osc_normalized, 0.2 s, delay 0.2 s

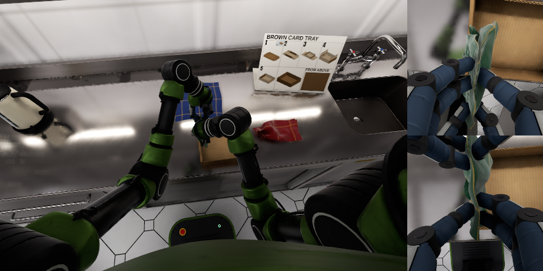R 455 -63 217, 42 1 -91, 0 -100 -1, 0, tips 0 -8 147, 12 9 148, -12 8 148. L 524 -63 217, -14 0 -99, -1 -100 0, 0, tips 0 9 147, 12 -9 148, -12 -6 148. Base. Camera 99 -10 847, 48 -7 -88, -15 -99 0

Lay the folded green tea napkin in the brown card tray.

[0.002, -0.057, -0.012, 0.138, -0.002, 0.000, 1.00, 0.000, 0.000, 0.000, 0.000, 0.000, 0.000, 0.000, 0.000, 0.000, 0.002, -0.060, -0.009, 0.129, -0.009, 0.008, 1.00, 0.000, 0.000, 0.000, 0.000, 0.000, 0.000, 0.000, 0.000, 0.000, 0.000, 0.000, 0.000]
